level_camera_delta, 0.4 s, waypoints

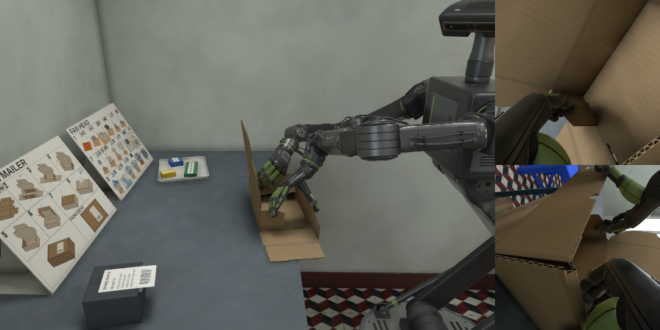R 47 548 1228, -72 69 -8, 8 -2 -100, 34, tips 15 17 125, 19 71 126, 4 62 125, -12 58 122, -27 60 109. L 132 547 1019, 10 89 -44, 99 -3 14, 96, tips 15 18 119, 22 -113 120, 0 -115 121, -13 -112 118, -28 -107 100. Base. Camera 605, -1 36 93, 100 2 0

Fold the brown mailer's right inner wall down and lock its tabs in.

R501496503497497493483t501515498i501487498m500498499r500500500l500500500 L499504501500500498500t500500500i498503502m507507502r500500500l499496497 B500500500
